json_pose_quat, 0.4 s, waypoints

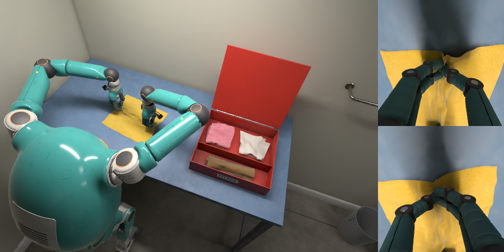R 439 -123 28, -3 1 -100, -98 18 3, 0, tips 0 -11 144, 12 -4 144, -12 -1 146. L 479 90 29, -3 0 -100, 98 -19 -3, 0, tips 0 8 146, 12 -4 147, -12 -3 147. Base. Camera -245 -520 1053, 59 15 -79, 34 -94 7
{"right": {"position": [0.439, -0.123, 0.028], "rotation": [0.008, 0.641, -0.768, -0.014], "gripper": 0.000, "thumb": [0.000, -0.011, 0.144], "index": [0.012, -0.004, 0.144], "middle": [-0.012, -0.001, 0.146]}, "left": {"position": [0.479, 0.090, 0.029], "rotation": [0.008, -0.770, -0.638, 0.012], "gripper": 0.000, "thumb": [0.000, 0.008, 0.146], "index": [0.012, -0.004, 0.147], "middle": [-0.012, -0.003, 0.147]}, "base": [0.000, 0.000, 0.000]}

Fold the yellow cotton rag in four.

{"right": {"position": [0.439, -0.122, 0.061], "rotation": [0.011, 0.642, -0.766, -0.013], "thumb": [0.000, 0.002, 0.138], "index": [0.012, -0.010, 0.140], "middle": [-0.012, -0.012, 0.140]}, "left": {"position": [0.480, 0.088, 0.063], "rotation": [0.008, -0.770, -0.638, 0.013], "thumb": [0.000, -0.008, 0.138], "index": [0.012, 0.008, 0.141], "middle": [-0.012, 0.009, 0.141]}}
